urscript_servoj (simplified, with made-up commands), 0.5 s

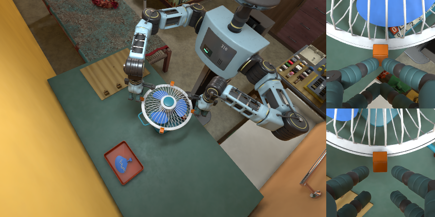R joints 96 15 -92 63 95 -92 7, 567 -69 246, 0 0 -100, 76 66 0, 26, tips 18 -21 131, 19 21 131, -19 20 131, -19 -21 131. L joints 102 61 -95 134 97 -91 115, 346 184 238, 2 2 -100, -75 -66 -2, 2, tips 18 9 129, 19 -10 129, -19 -5 130, -19 4 130. Torso joints 716. Base. Camera 776 299 971, -34 -28 -89, -79 60 11
right: servoj([1.6775, 0.2550, -1.6051, 1.0989, 1.6614, -1.6075, 0.1297])
right: rq_move(196)
right: set_thumb([0.018, -0.021, 0.131])
right: set_index([0.019, 0.021, 0.131])
right: set_middle([-0.019, 0.020, 0.131])
right: set_ring([-0.019, -0.021, 0.131])
left: servoj([1.7852, 1.0661, -1.6600, 2.3470, 1.6908, -1.5809, 1.9999])
left: rq_move(250)
left: set_thumb([0.018, 0.009, 0.129])
left: set_index([0.019, -0.010, 0.129])
left: set_middle([-0.019, -0.005, 0.130])
left: set_ring([-0.019, 0.004, 0.130])
set_torso([0.716])
set_base([0.000, 0.000, 0.0000])

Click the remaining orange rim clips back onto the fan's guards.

right: servoj([1.6578, 0.2589, -1.6122, 1.1064, 1.6496, -1.5880, 0.1322])
right: rq_move(191)
right: set_thumb([0.018, -0.022, 0.131])
right: set_index([0.019, 0.023, 0.131])
right: set_middle([-0.019, 0.022, 0.131])
right: set_ring([-0.019, -0.022, 0.131])
left: servoj([1.7823, 1.0627, -1.6629, 2.3423, 1.6871, -1.5797, 1.9994])
left: rq_move(255)
left: set_thumb([0.018, -0.018, 0.111])
left: set_index([0.019, 0.031, 0.096])
left: set_middle([-0.019, 0.034, 0.094])
left: set_ring([-0.019, -0.036, 0.093])
set_base([0.000, 0.000, -0.0003])
